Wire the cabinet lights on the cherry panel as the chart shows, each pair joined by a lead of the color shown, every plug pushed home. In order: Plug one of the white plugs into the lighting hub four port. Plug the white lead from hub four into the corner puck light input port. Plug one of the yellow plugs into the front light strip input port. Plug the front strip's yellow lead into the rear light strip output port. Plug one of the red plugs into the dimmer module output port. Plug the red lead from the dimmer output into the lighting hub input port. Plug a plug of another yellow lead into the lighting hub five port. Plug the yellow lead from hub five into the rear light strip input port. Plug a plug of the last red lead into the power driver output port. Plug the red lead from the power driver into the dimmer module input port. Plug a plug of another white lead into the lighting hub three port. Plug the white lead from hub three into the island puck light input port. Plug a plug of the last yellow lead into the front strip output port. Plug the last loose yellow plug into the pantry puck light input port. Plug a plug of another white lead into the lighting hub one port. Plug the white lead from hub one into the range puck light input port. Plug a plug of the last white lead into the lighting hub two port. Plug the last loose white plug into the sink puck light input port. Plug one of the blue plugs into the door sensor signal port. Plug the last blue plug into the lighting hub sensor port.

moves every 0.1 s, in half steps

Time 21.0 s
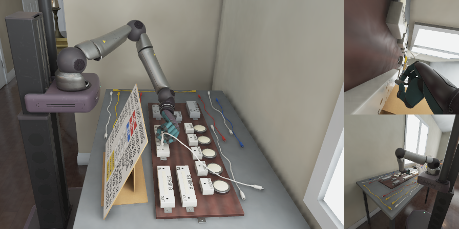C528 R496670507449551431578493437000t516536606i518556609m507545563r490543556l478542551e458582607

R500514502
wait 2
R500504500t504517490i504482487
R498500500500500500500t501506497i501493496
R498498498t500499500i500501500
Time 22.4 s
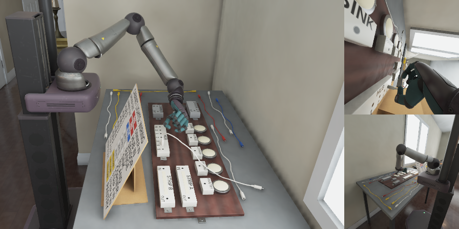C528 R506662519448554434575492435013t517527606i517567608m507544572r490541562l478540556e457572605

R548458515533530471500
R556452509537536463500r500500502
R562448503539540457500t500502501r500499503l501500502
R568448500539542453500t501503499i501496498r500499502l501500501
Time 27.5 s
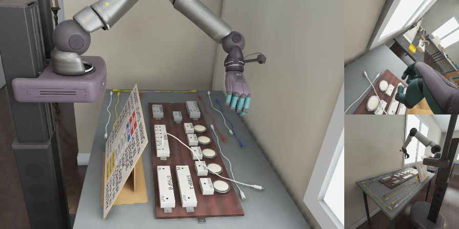C528 R557615468492600496518497402009t518530606i518564608m506544574r490540566l479539559e483519530

B502489500
hold
hold
hold
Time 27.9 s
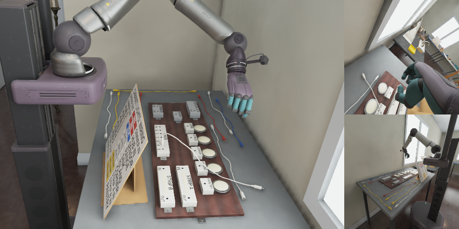C528 R557615467492600495518497402009t518530606i518564608m506544574r490540566l479539559e484519528

hold
hold
hold
hold
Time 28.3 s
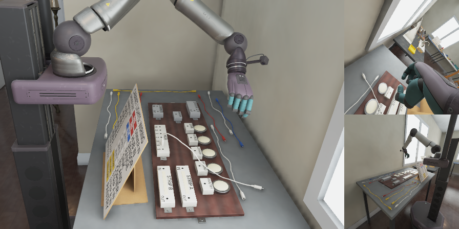C528 R557615466492600495518497402009t518530606i518564608m506544574r490540566l479539559e484519528

R514516498496514494500
R530540497492526490500
R544580499487538484500
R546614501483544479500
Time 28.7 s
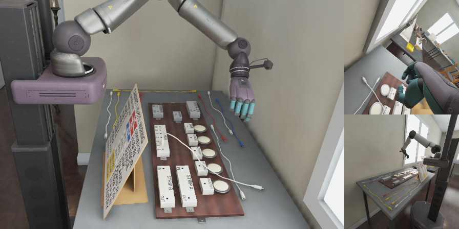C528 R561620466496600493506493400009t518530606i518564608m506544574r490540566l479539559e488527529

R548638501479546469500
R548650501479542459500
R550656498482532447500
R550656494486522442500
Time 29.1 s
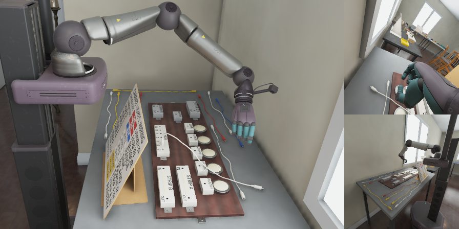C528 R571643466513597480480483404009t518530606i518564608m506544574r490540566l479539559e496554533

R544648489498512442500
R536638489512506444500
R526622489518502451500
R518602493515500458500
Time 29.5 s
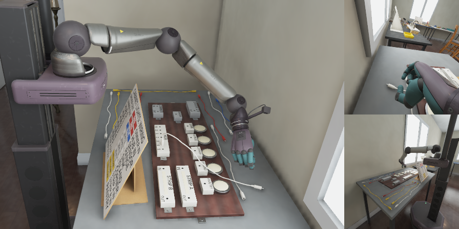C528 R578666465540589480470492405009t518530606i518564608m506544574r490540566l479539559e496575533

R510568496511500472500
hold
hold
hold
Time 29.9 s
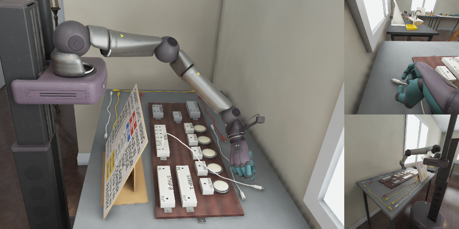C528 R580675465550585484470500405009t518530606i518564608m506544574r490540566l479539559e496581532

hold
hold
R507522478
R515544462
R513552460
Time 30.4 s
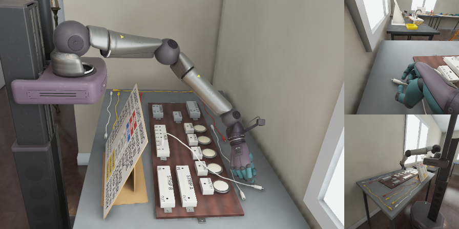C528 R581678462550585484469500405009t518530606i518564608m506544574r490540566l479539559e497584529

R509544476500500500500t500505500i501495500
R502528490
R500518496
Ri500495500
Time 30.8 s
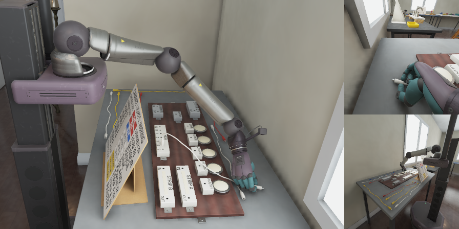C528 R583684460550585484469500405002t518535606i519560608m506544574r490540566l479539559e497590524

Rt500501500i500495500
Rt500498500i500499500
Rt500502499i501496498m500500499r500500499l500500499
Rt500505497i501494496m500500497r500500497l500500497
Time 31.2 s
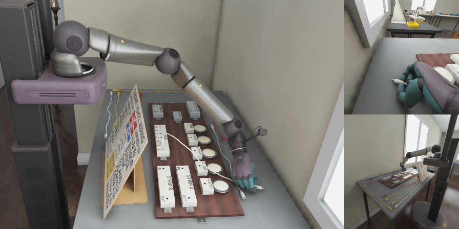C528 R583684459550585484469500405002t518534606i519557608m506544574r490540566l479539559e498590524

R498502500t500506497i501493497
Rm500500497r500500497
Rm500500497r500500497l501500498
R500498502500498500500t500506498m500500497l501501498
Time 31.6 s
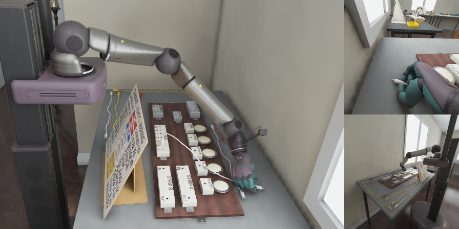C528 R583684459550585484470500405000t518535606i519556608m506544570r490540562l479539556e498590524

R504480508504488502500i501493497m500500497r500500497l501501498
R509460518508474504500t500507497m500500497r500500497l500500498
R519434537508458504500t501507497m500500497l500500498
R526418559504444498500m500500497r500501497l500500498
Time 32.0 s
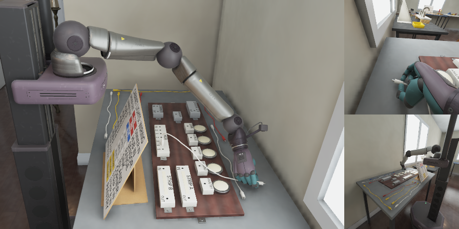C528 R584679462550586492481502402000t517535606i519556608m506544566r491540559l479540553e498583526

R531412581500434490500
R533412599498428484500m500501498l500501499
R527414609498424490500
R518416617498426502500r499501499l500501499
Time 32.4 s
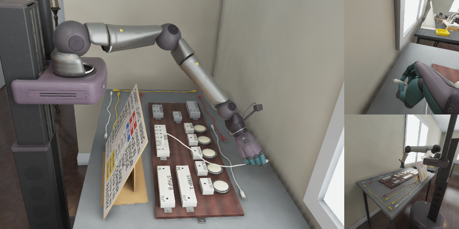C528 R590665478554584512519502402000t518535606i519556608m506545563r491541557l479541552e496568534

R504418622493430520500t500506498i501494497m500500499
R492420624487434536500t500505498i501495497r499502499l500501499
R474420625477440547500i501494497
R456422621466446553500t501506497e477380473
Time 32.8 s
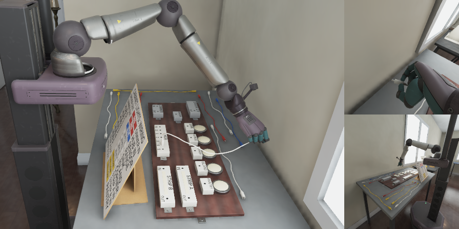C528 R589653498533592523553502416001t517535606i518556608m506545563r490542556l478542551e495545530

R433430610456454555500t501507497i501493496
R411440595448460554500
R388454575440466550500
R370470554435468546500
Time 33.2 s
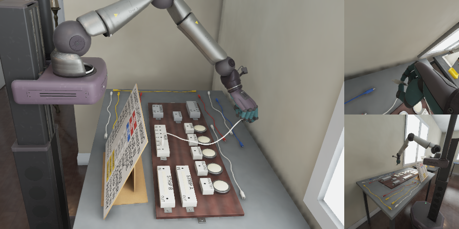C528 R575644514501600502572500431000t517535606i518556608m506545563r490543556l478542551e488532534

R357488528431468540500
R354506501429466534500
R357526476427462526500e415540605
R365544456427458518500
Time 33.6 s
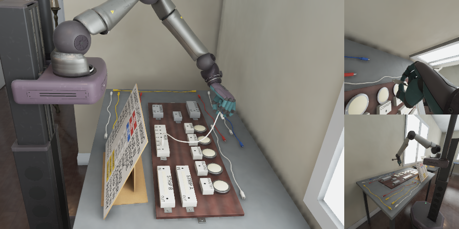C528 R552644516485591462585492448000t517535606i518556608m506545563r490543556l478542551e474532550

R380562442432454510500
R394578435436454508500
R420586439442462512500t501505498i501495497
R444586450447474520500t501506497i501494497
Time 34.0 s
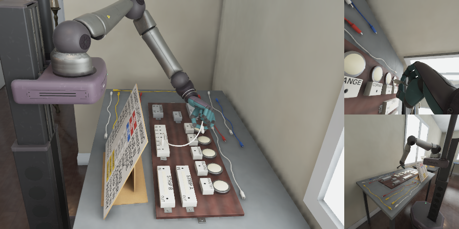C528 R534655505493570429595484475000t517535606i518556608m506545563r490543556l478542551e459552567

R465578465457484525500t501504498i501496498
R479564477465492525500m500500502r500500501l500499501
R488540488477498517500r500500502l501499502
R494520494m500500502
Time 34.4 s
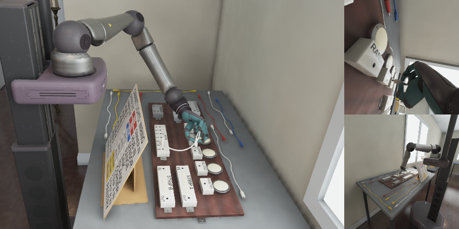C528 R530665500491552415598492484001t518535606i519556608m506545564r490542557l478541552e460566568

hold
hold
hold
hold
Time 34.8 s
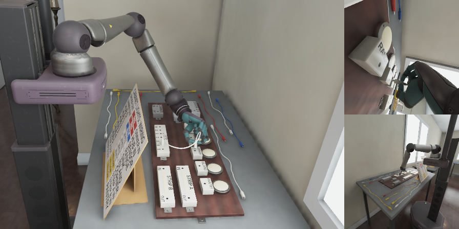C528 R530666500490551414599493484001t518535606i519556608m506545565r490543558l479541553e460567568

hold
R498504498500500504500
R498508496500500506500r500500499l500500499
R498512496500500506500t500505498i500495497m500500499
R498512498
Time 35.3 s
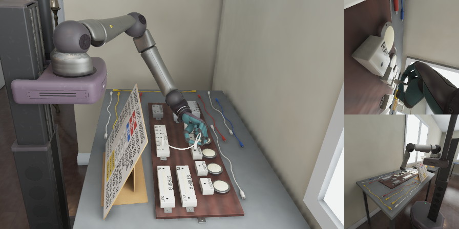C528 R530667500488550414599496484001t518535606i519556608m506545565r490542557l478541552e462567567

Ri501495497
R498504498m500500499r500501499
hold
Rl500501499
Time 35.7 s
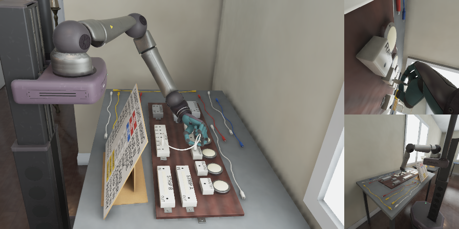C528 R530668500488550414599496484000t517535606i518556608m506545563r490543557l478541552e462568567

Rt501506497i501494497
Rt501507497i501493496
Rt502508496i502492495
Rt502515492i503486491m500500501r500499501l501499501
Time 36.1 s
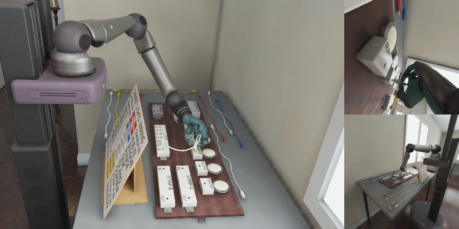C528 R530668500488550414599496484000t517535606i519556608m506545563r490543556l478542551e462568567

R498502498t503522486i505479485
R498504498t503523485i504479484
R496506500i505478484m500500499r500501499
Ri505478483l500501499
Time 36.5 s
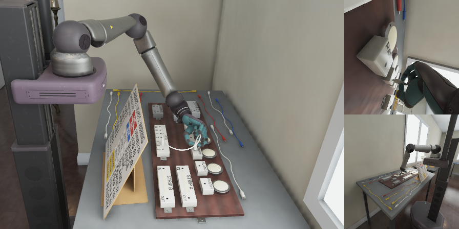C528 R530668500488550414599496484000t517536606i519556608m506545564r490542557l478541552e462568567

R496506500
R498506500
hold
hold
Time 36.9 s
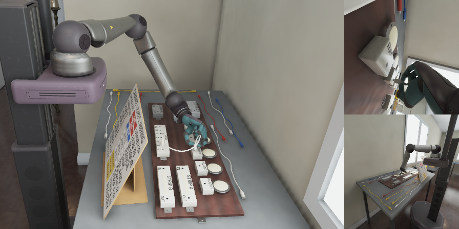C528 R530669500488550414599496484000t517536606i518556609m506545563r490543556l478542551e462569567

hold
R496508500
R496514502
R496516504
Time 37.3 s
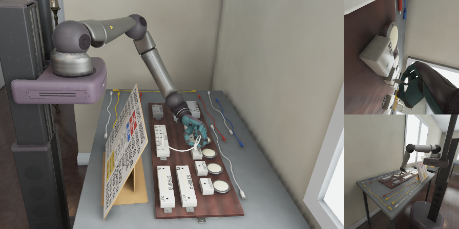C528 R529669500488550414599496484000t517536606i518556609m506545563r490543556l478542551e462569567

R496518504
R496518504
R496518504
R498512504
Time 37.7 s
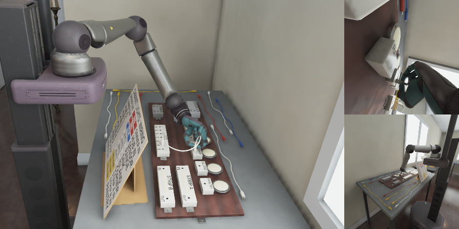C528 R530671500488550414599496484000t516537606i518557609m506545563r490543556l478542551e462570567

hold
hold
R496510502
hold
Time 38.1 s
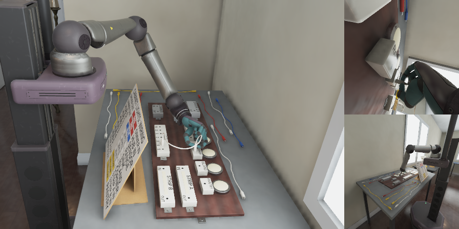C528 R530671500488550414599495484000t516537606i518557609m506545563r490543556l478542551e462570567

hold
R496504500t503512494i503487493
R498500498t500499500i500499500
R498498498t500498500i500502500
R498498500500500500500t500496500i500504500
R500488514t500491501i499511499m500499503r500499502l500499501
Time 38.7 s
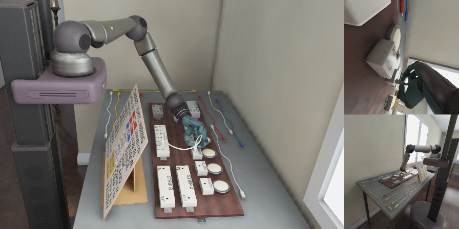C528 R530671500488550414599496484003t515534606i518559609m506545563r490543556l478542551e462570567

R505476536t501490502i499511499m500500506r500500504l501498505
R510462566t501495500i499506499m500500506r500499505l500499503
R511450584502500502500i500500499m500500506r500499503l501498506e498444500
R505448586510500510500t501501499i500498500m500499505r500497504e506422492
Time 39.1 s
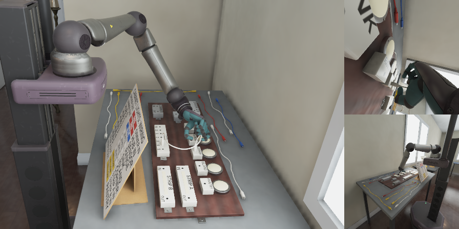C528 R531666509488550414599496484015t516526607i517568608m506544570r490542561l478540555e461565567

R496450578521498519500t501501500m500499504r500498504e517400481
R478454579535498529500m500500503l500500502
R459456589547496537500r500500502
R439462602555494542500r500500502
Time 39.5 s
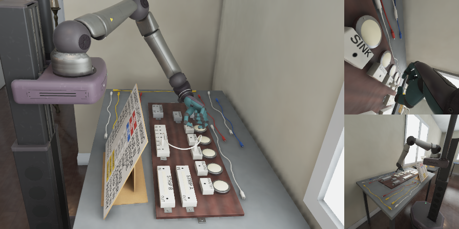C528 R528659523481561423598512486013t517527607i517567608m506543574r490540565l479539559e464546563

R421470612559494542500t500501500
R408478619561492540500t500503498i500496498m500500499r499500500
R404484621561492538500t500502500i500497500m500500501
R404488623561492534500t501504498i501495498m500500499r500500499l500500499
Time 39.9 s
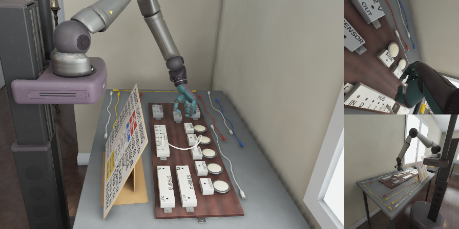C528 R514656543469577445593537498010t517529606i518564607m506543574r490540566l479539559e467526552

R404492623561492532500t500500501i500500501m500500501r500500501l501500500
R404494625561492528500t500503499i500496499m500500499r500500499l500500499
R404496625561492524500t500499501i500501501m500500501r500500501l500500501
R402498625561494518500
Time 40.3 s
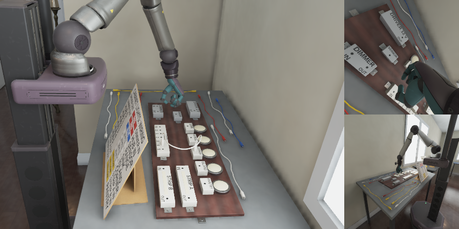C528 R499655564458585470586549518006t518532605i518562607m506543574r490540565l478539559e470518543

R402502623564496514500
R402506623566498510500
R400510621566500508500
R394514617568502504500
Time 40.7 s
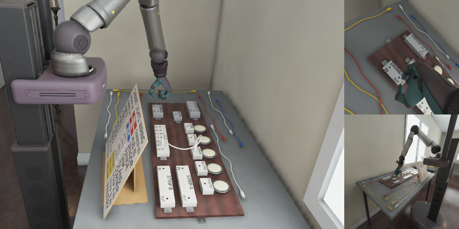C528 R483656586453588499582544536008t518530606i518564608m506543574r490540566l478539560e472518541

R392520615568504502500
R387524611566506498500e453558583
R387530607560510496500e431570600
R383534604552512492500
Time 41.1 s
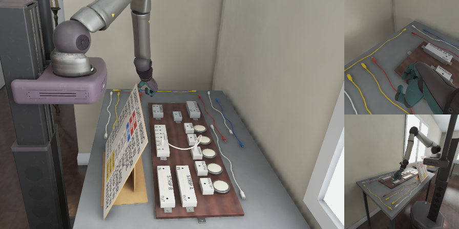C528 R466659606453583531583529548009t518530606i518564608m506543575r490540566l478539560e466525552

R381538602542512487500
R381540602527510483500
R381542604511510480500
R383546604497508480500
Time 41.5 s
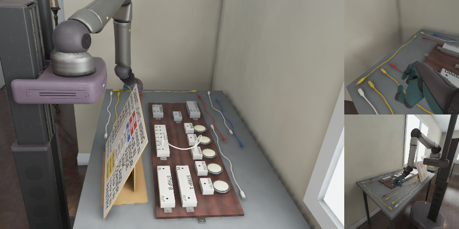C528 R448665624462579548587514547009t518530606i518564608m506543575r490540566l478539560e446536568

R385546604491506484500
R397544597490504488500e329562533
R413536583e357558518
R442524554496502496500e404546509
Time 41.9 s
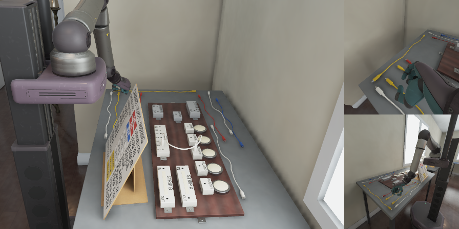C528 R432673640469584545589509544009t518530606i518564608m506543575r490540566l478539560e419545575

R469512527e450524502
R488504508e478512501
Re488504500
hold
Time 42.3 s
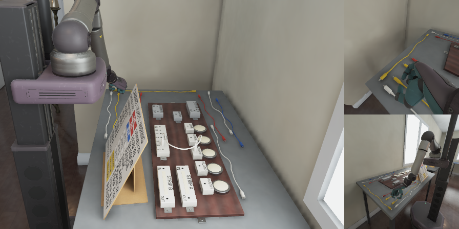C528 R428674644470584545590509544009t518530606i518564608m506543575r490540566l478539560e413548575

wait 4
R502498498
hold
hold
hold
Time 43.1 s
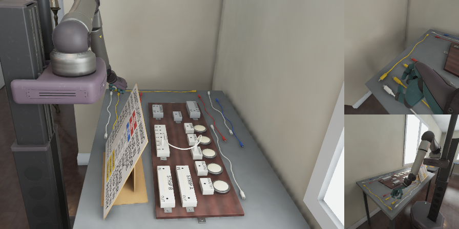C528 R428674644470584545590509544009t518530606i518564608m506543575r490540566l478539560e413548575

R507524518
R511544536
R511554534
R505542520t500505500i500495500
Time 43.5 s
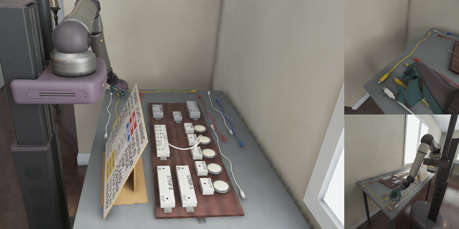C528 R429680648470584544590509544009t518530606i518564608m506543575r490540566l478539560e413555576

R504528506
R502518500i501495500
Ri501495500
Rt500496500i501495500
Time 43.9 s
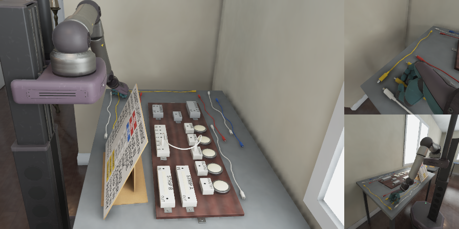C528 R430684649470584545590509544002t518534606i519559608m506543574r490540566l478539560e413559577

Rt500498500i500499499m500500499r500500499
Rt500502498i500498497m500500497r500501498l501500498
Rt500507497i500497497r500500497
Rt500505498m500500497r500500497l501500497
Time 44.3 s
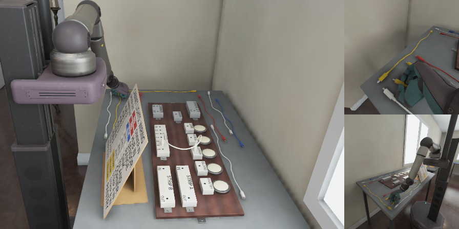C528 R430684649470584545590509544001t518534605i519557607m506543572r490540565l479539558e413559577

Rt500505499i501494498m500500497r500500497
Rm500500497r500500497l501500497
R508494496t500505498m500500497r500500497
R524480493498502504500t500506497i501493497m500500497r500500497l500500498
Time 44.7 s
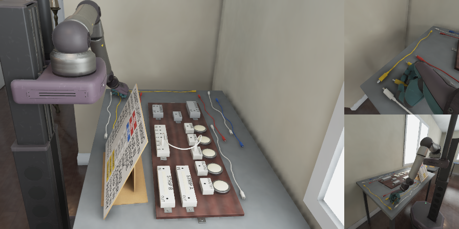C528 R430684649470584544590509544001t518534606i519556607m506544569r490540561l479539555e413559577

R548464489496502508500t500506498i501494497m500500497r500501497l500500498
R577446484494504512500t501503499i501496498m500500497l500500498
R601442475492502514500m500501498l500501498
R621442468494500516500r500501499l500501499
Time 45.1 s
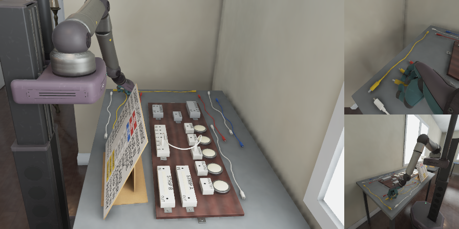C528 R440677647467584542590515541001t518534606i519556608m507544565r490541558l479540553e425551576

R633450462495498518500t500503499r500502500l500501500
R639456458497496520500m500500501
R639460456499494520500t500504498
R640462452501494518500i501495497m500500499r499500499l500501499
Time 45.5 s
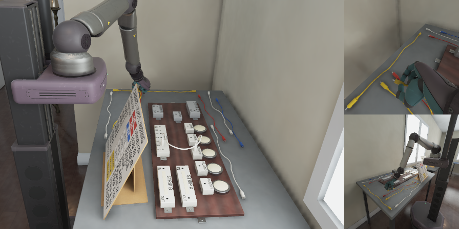C528 R461670641457581540587525542001t518534606i519556608m506544565r490542558l478541553e455544567

R640462450502494516500t501505498i501494497r499500498
R640464446500496514500t501506497i501493496
R638466442496498512500t501505498i501494497m500501499r500501499
R634468438490502510500t500503499i500496498l500500499
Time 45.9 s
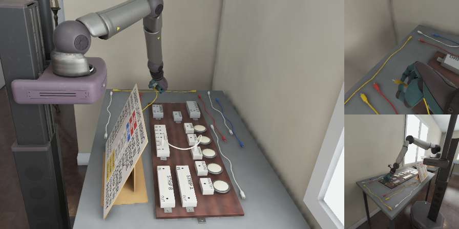C528 R484665633450578538584532544001t518534606i519556608m506545564r490542557l478541552e480544549

R632468436486508506500l501500500
R630466434482512503500m500499502r500499501l501500501
R628466430480514501500
R624466428476516501500
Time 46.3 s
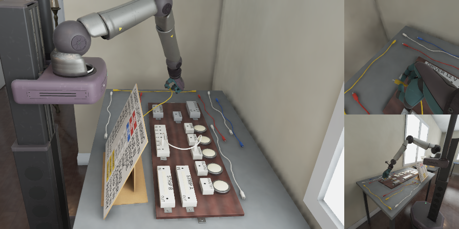C528 R505660622450580534585538536001t518534606i519556608m507544565r490542557l479541552e487540541

R622466422474520499500
R619464420474522499500r500500501l500499501
R615464416472524497500t500504498i501495497
R611464409470526499500t500503499i501496498m500500499r500501499l500500499
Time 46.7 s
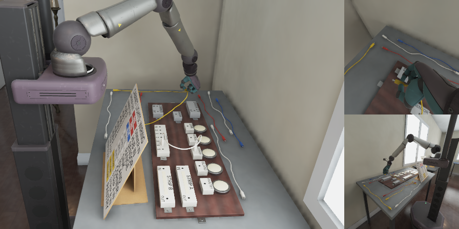C528 R525655609453584528588542520001t518534606i519556608m507544565r490542558l478541553e486536539

R607464405470528499500r500500499l500501500e496492500
R601464399468532499500t501504498i501495497r500500499e500496498
R595464393468534501500t501505498r500500499l501500500e500498496
R588464387468536501500t501504498
